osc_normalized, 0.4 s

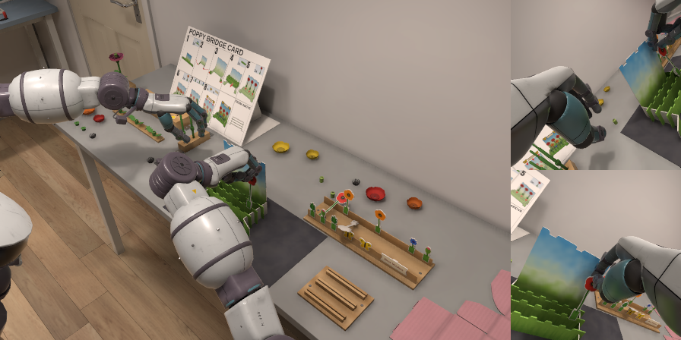R 736 217 140, 45 5 -89, 89 9 46, 0, tips 27 76 141, 30 91 156, 8 55 93. L 708 484 148, 36 -14 -92, -86 33 -38, 26, tips 22 -34 153, 30 -81 155, 5 -81 154. Base. Camera 322 -577 922, 37 67 -64, 85 -52 -4

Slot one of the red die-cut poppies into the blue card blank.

[-0.007, 0.014, 0.023, 0.105, -0.267, -0.116, 1.00, 0.000, 0.000, 0.000, 0.000, 0.000, 0.000, 0.000, 0.000, 0.000, 0.000, 0.000, 0.000, 0.000, 0.000, 0.000, 0.56, 0.000, 0.000, 0.000, 0.000, 0.000, 0.000, 0.000, 0.000, 0.000, 0.000, 0.000, 0.000]
